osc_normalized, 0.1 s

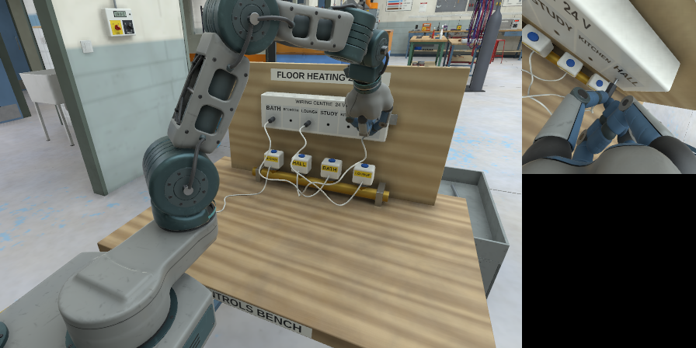R 676 -299 248, 54 -11 -83, -20 -98 0, 0, tips 0 -15 158, -22 0 96, 0 0 157, 16 0 127. Base. Camera -157 -320 516, 83 34 -45, 37 -93 -3

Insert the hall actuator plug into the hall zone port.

[0.028, -0.002, 0.000, 0.000, 0.000, 0.000, 1.00, 0.000, 0.000, 0.000, 0.000, 0.000, 0.000, 0.000, 0.003, 0.009, 0.000, 0.000, 0.000, 0.000, 0.000, 0.000]
